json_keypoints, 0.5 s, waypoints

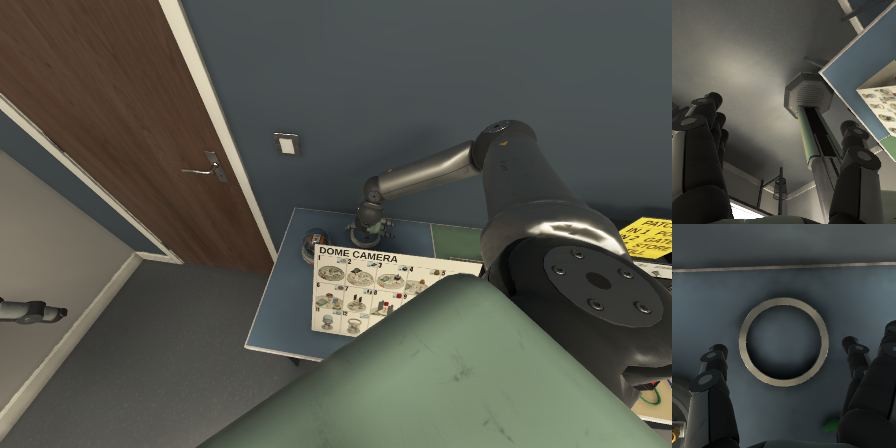R 517 -423 46, 30 -28 -91, -61 -79 4, 126, tips 0 -75 145, 23 102 129, 0 74 147, -23 101 130. L 381 300 467, 0 0 -100, 0 -100 0, 126, tips 0 76 145, 23 -74 147, 0 -74 147, -23 -74 147. Base. Camera 119 -40 757, 53 -32 -78, -52 -86 0
{"right": {"points": [480.6, -389.6, 155.8, 561.8, -365.2, 43.8, 472.2, -480.4, 49.0], "thumb": [0.0, -75.4, 145.3], "index": [23.0, 102.3, 129.3], "middle": [0.0, 73.6, 146.5], "ring": [-23.0, 101.2, 130.5]}, "left": {"points": [381.4, 299.6, 586.8, 381.1, 226.7, 466.7, 381.2, 372.8, 466.9], "thumb": [0.0, 75.7, 144.9], "index": [23.0, -74.0, 146.6], "middle": [0.0, -74.0, 146.6], "ring": [-23.0, -74.0, 146.6]}, "base": [0.0, 0.0, 0.000]}

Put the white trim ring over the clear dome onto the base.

{"right": {"points": [480.8, -390.1, 127.6, 562.6, -365.9, 16.1, 472.5, -480.6, 20.6], "thumb": [0.0, -75.3, 145.4], "index": [23.0, 102.3, 129.4], "middle": [0.0, 73.9, 146.9], "ring": [-23.0, 103.4, 128.3]}, "left": {"points": [381.4, 299.7, 586.7, 381.1, 226.9, 466.6, 381.2, 373.0, 466.8]}, "base": [0.0, 0.1, 0.000]}
